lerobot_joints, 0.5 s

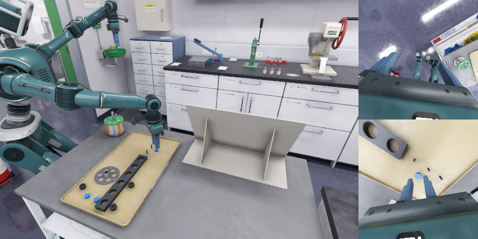R joints 85 48 -102 48 -82 76 -3, 564 -468 46, 0 0 -100, -5 100 0, 27. L joints 119 30 -90 60 -75 115 -146, 530 233 405, 0 0 -100, 0 -100 0, 110. Torso joints 373. Base. Camera 388 -1202 592, 33 81 -49, 92 -38 -2
{"right_j1.pos": 85.1, "right_j2.pos": 47.6, "right_j3.pos": -102.5, "right_j4.pos": 47.9, "right_j5.pos": -81.8, "right_j6.pos": 75.9, "right_j7.pos": -3.4, "right_grip.pos": 24, "left_j1.pos": 118.8, "left_j2.pos": 29.8, "left_j3.pos": -89.9, "left_j4.pos": 59.9, "left_j5.pos": -74.6, "left_j6.pos": 114.7, "left_j7.pos": -146.5, "left_grip.pos": 100, "t1.pos": 372.9, "forward.pos": 0.0, "left.pos": 0.0, "turn_left.pos": 0.0}

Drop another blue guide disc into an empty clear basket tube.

{"right_j1.pos": 81.8, "right_j2.pos": 46.2, "right_j3.pos": -101.9, "right_j4.pos": 44.9, "right_j5.pos": -80.9, "right_j6.pos": 73.4, "right_j7.pos": -5.0, "right_grip.pos": 24, "left_j1.pos": 118.8, "left_j2.pos": 29.9, "left_j3.pos": -89.9, "left_j4.pos": 59.9, "left_j5.pos": -74.6, "left_j6.pos": 114.7, "left_j7.pos": -146.5, "left_grip.pos": 100, "t1.pos": 372.9, "forward.pos": 0.1, "left.pos": 0.1, "turn_left.pos": 0.0}
